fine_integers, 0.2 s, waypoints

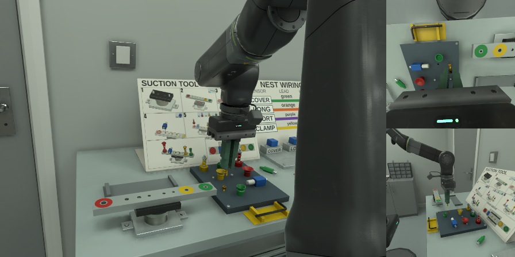R 527 -127 99, 0 0 -100, -6 100 0, 8. Base. Camera 18 194 364, 88 -38 -29, -37 -92 7
52675,-12670,9882,-880,31383,-1,832,0,0,0

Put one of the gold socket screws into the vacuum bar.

52026,-9625,10825,-8327,30277,-8,0,6,-7,2
